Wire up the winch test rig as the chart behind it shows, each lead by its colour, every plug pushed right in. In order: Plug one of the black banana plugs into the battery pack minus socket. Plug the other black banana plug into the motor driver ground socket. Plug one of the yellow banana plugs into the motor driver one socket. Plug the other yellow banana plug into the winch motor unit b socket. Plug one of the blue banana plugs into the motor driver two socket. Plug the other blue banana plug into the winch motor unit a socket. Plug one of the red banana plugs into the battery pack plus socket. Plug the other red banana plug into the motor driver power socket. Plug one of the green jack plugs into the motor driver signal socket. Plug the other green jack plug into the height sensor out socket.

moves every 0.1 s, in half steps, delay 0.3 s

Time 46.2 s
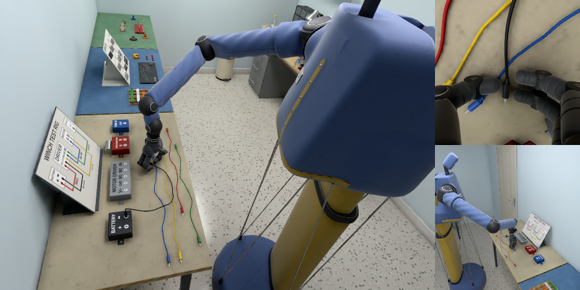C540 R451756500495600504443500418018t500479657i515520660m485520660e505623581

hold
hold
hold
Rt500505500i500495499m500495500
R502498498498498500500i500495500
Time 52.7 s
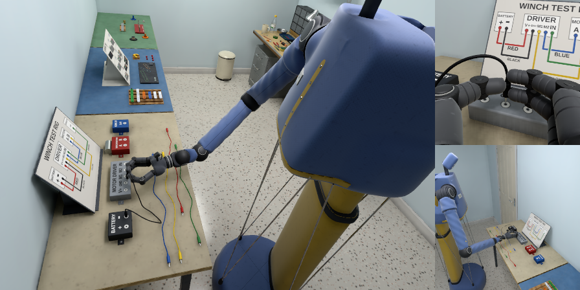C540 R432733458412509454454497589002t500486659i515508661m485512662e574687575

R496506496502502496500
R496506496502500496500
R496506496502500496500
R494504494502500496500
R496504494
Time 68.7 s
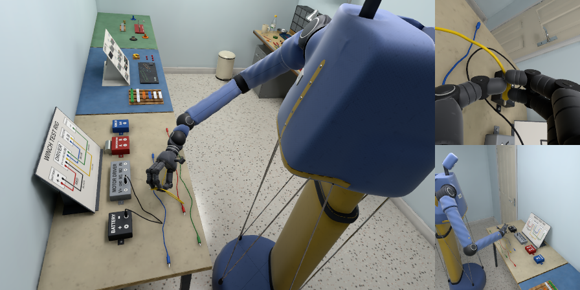C540 R466725438472528408438422496000t500487659i515505658m485511661e568672593

R460502567451562461500
R456504565448562467500
R450506563448560471500e593566420
R438514564450556477500e566562410
R424520559459548485500
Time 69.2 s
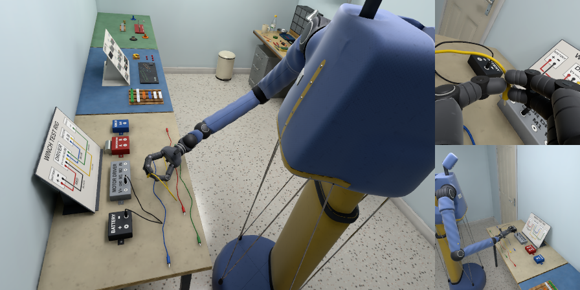C540 R455724456434512426428461558000t500487659i515505658m485511661e596686584

R416534535473532492500
R416540509
R433536492
R457526485
R483514487
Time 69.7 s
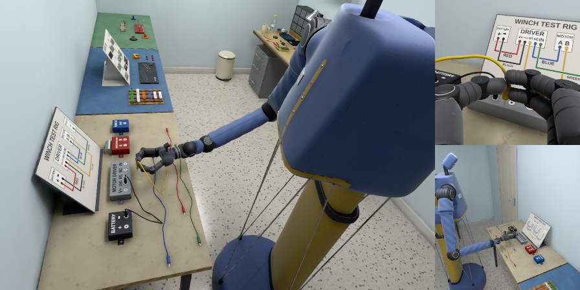C540 R435729470412502452452496588000t500487659i515505658m485511661e600698564

R497502492
hold
hold
hold
hold
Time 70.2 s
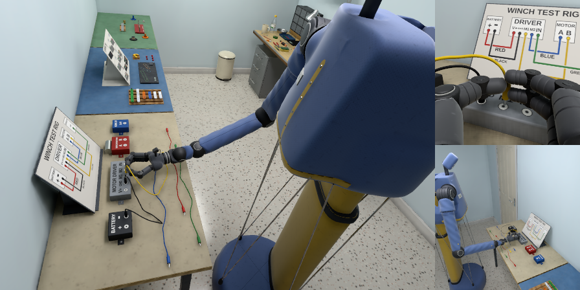C540 R427734468412502453453496588000t500487659i515505658m485511661e595700559

hold
R500500496502502498500
R500502494
R497504492504502496500e490498503
R498504494
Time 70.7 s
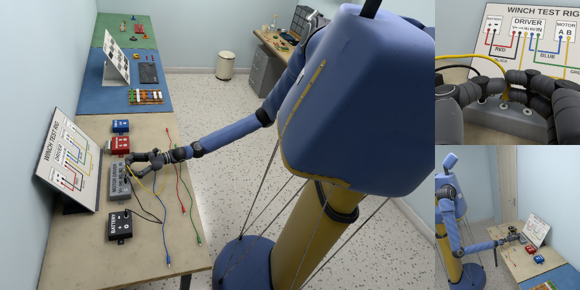C540 R427734468412503453453496588000t500487659i515505658m485511661e595700559

R498500496
R498502498
R498500498
R500502498
R502502498
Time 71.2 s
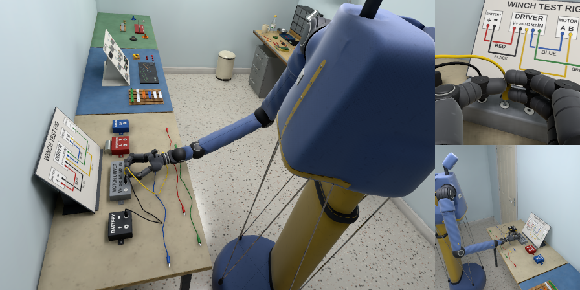C540 R426736467411506454454496589000t500487659i515505658m485511661e594700559

R502504498
R500504498
R500504498
hold
hold
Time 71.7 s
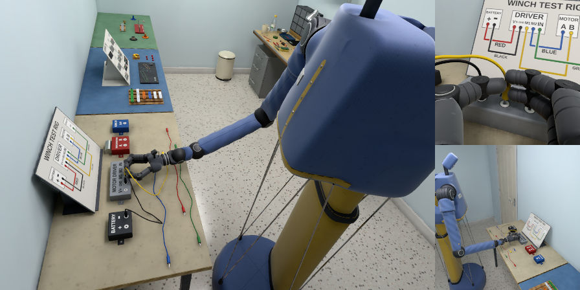C540 R426737467411506454454496589000t500487659i515506659m485511661e594700558

hold
hold
R502502498
R502506498
R502508498
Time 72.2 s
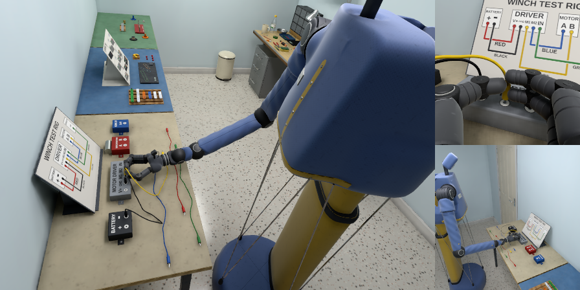C540 R426737467411506454454496589000t500487659i515506659m485511661e594700558

R502508498
R504510498
R504514498
R502516500
R502518500
